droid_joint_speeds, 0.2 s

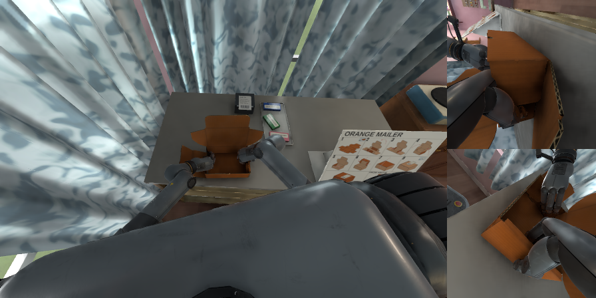R joints -17 27 -20 114 38 -64 -64, 385 -208 814, 17 -18 -97, 22 96 -14, 7, tips 15 33 124, 24 57 124, 6 57 124, -13 57 121. L joints -1 26 -50 100 40 -22 -91, 450 -13 813, 74 -20 -64, 26 96 0, 0, tips 14 -40 122, 24 -53 125, 6 -53 123, -13 -52 121. Torso joints 793. Base. Head -14 62. Camera 110 -16 1528, 46 -11 -88, -24 -97 0

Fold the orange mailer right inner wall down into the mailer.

[0.00, 0.01, 0.00, 0.00, -0.03, -0.02, 0.02, 1.00, 0.002, 0.041, -0.014, -0.004, -0.025, -0.009, 0.000, -0.014, -0.005, 0.001, -0.012, -0.005, 0.00, 0.00, 0.00, 0.00, 0.00, 0.00, 0.00, 1.00, 0.000, 0.000, 0.000, 0.000, 0.000, 0.000, 0.000, 0.000, 0.000, 0.000, 0.000, 0.000, 0.000, 0.000, 0.000, 0.00, 0.00, 0.00]
